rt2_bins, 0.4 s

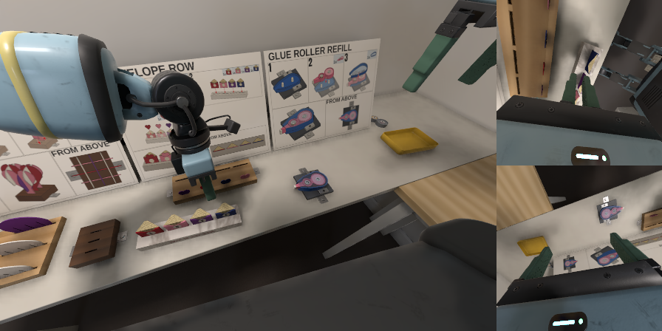R 418 -401 1102, 0 0 -100, 0 100 0, 110. L 421 24 893, -26 -5 -96, -96 -13 26, 12. Base. Camera 213 -17 1225, 62 -14 -77, -23 -97 0

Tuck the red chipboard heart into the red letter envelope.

0 128 128 128 128 128 128 0 166 140 115 135 84 119 227 128 128 128
